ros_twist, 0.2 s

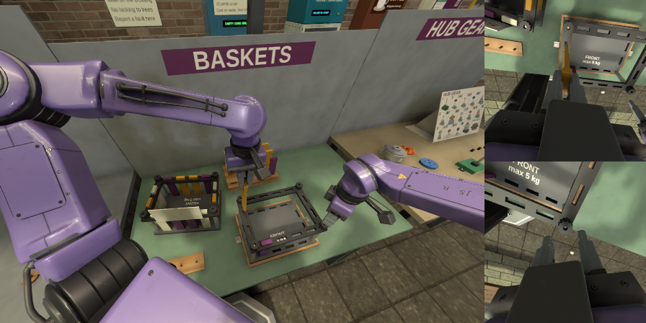R 462 -110 1022, -1 0 -100, 97 -25 0, 38. L 385 159 1136, 0 0 -100, 62 -78 0, 13. Base. Camera 123 36 1510, 63 31 -71, 45 -90 0

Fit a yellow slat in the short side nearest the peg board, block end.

right_twist: {linear: {x: 0.000, y: 0.000, z: 0.000}, angular: {x: 0.00, y: 0.00, z: 0.00}}
right_gripper: {position: 0.038}
left_twist: {linear: {x: -0.008, y: -0.005, z: -0.065}, angular: {x: 0.01, y: 0.01, z: 0.09}}
left_gripper: {position: 0.000}
cmd_vel: {linear: {x: 0.000, y: 0.000}, angular: {z: 0.00}}
